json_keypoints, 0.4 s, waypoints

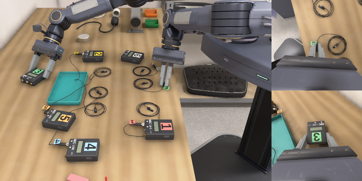R 675 -550 18, 66 30 -68, 41 -91 0, 64. L 341 -207 16, 39 25 -88, 54 -84 0, 7. Camera 943 402 586, -50 -64 -58, -79 61 0
{"right": {"points": [595.1, -586.2, 99.5, 657.5, -511.5, 17.8, 692.1, -587.7, 17.5]}, "left": {"points": [293.6, -237.3, 121.9, 348.2, -218.1, 15.9, 333.6, -195.4, 15.9]}}

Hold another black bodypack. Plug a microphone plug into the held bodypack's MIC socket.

{"right": {"points": [583.1, -578.7, 132.6, 647.1, -508.3, 50.7, 678.2, -575.1, 50.7]}, "left": {"points": [301.4, -239.4, 152.1, 355.2, -220.4, 46.1, 345.4, -202.9, 46.1]}}
